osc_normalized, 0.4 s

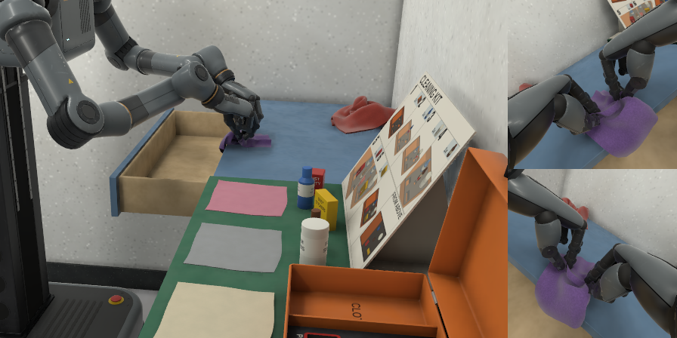R 532 68 836, 11 27 -96, 96 23 17, 0, tips 14 41 123, 24 53 126, 6 56 121, -14 43 57. L 534 137 835, 11 -27 -96, -96 22 -17, 0, tips 16 -38 123, 24 -53 126, 6 -57 122, -14 -43 57. Base. Camera 684 -1485 1336, -7 93 -36, 100 9 3

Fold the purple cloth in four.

[0.399, 0.004, -0.055, 0.001, 0.131, 0.002, 1.00, 0.000, 0.000, 0.000, 0.000, 0.000, 0.000, 0.000, 0.000, 0.000, 0.000, 0.000, 0.000, 0.403, 0.002, -0.052, 0.001, 0.132, -0.007, 1.00, 0.000, 0.000, 0.000, 0.000, 0.000, 0.000, 0.000, 0.000, 0.000, 0.000, 0.000, 0.000, 0.000, 0.000, 0.000]
